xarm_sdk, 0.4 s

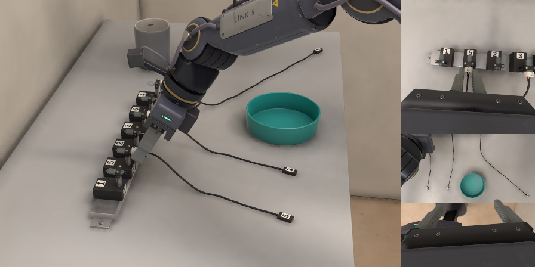R 415 -304 323, 0 0 -100, 0 -100 0, 110. L 630 -135 62, 50 3 -86, -8 -99 -9, 16. Camera 471 774 671, 6 -85 -53, -100 -7 0
right.set_servo_cartesian([415.5, -303.9, 323.4, -179.9, 0.1, 0.0])
right.set_gripper_position(850)
left.set_servo_cartesian([629.6, -135.0, 61.7, -174.3, -29.8, -7.5])
left.set_gripper_position(124)

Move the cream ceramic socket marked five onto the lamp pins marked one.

right.set_servo_cartesian([415.9, -303.9, 323.3, -180.0, 0.1, 0.0])
left.set_servo_cartesian([623.3, -133.9, 62.5, -174.3, -29.8, -7.4])
left.set_gripper_position(3)
